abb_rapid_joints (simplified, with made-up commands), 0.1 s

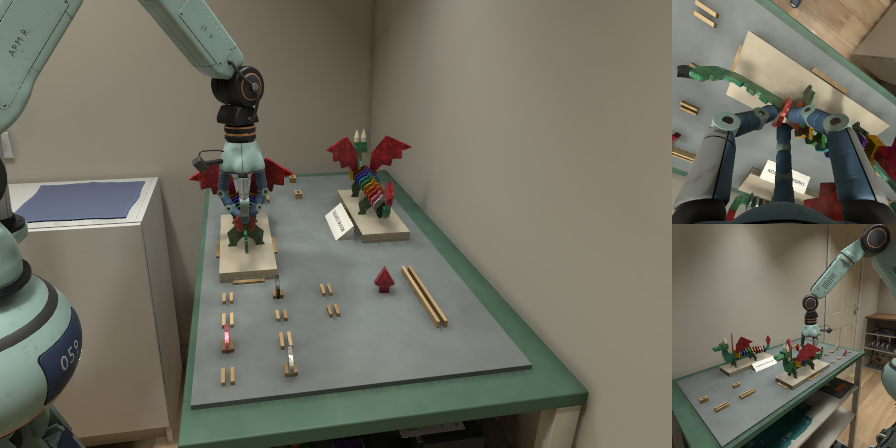R joints -39 26 110 -8 43 -50, 359 276 112, -1 -6 -100, -8 99 -6, 14, tips 0 -17 146, 11 7 145, -12 7 145. Torso joints 310. Base. Camera 425 -735 514, 11 91 -39, 99 -11 1
MoveAbsJ [-38.6,26.2,109.8,-8.4,42.8,-50.0], v10, fine, tool0;
g_MoveTo 13.6;
Set_thumb [0.0,-17.4,146.4];
Set_index [11.4,6.9,144.8];
Set_middle [-12.0,6.5,145.2];
Set_torso [310.4];
Set_base [0.0,0.0,0.0];

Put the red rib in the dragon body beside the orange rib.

MoveAbsJ [-38.9,24.6,108.9,-8.1,45.4,-50.2], v100, fine, tool0;
g_MoveTo 16.4;
Set_thumb [0.0,-17.0,146.3];
Set_index [13.4,7.9,145.8];
Set_middle [-13.2,8.7,145.8];
Set_base [-0.1,0.0,0.0];
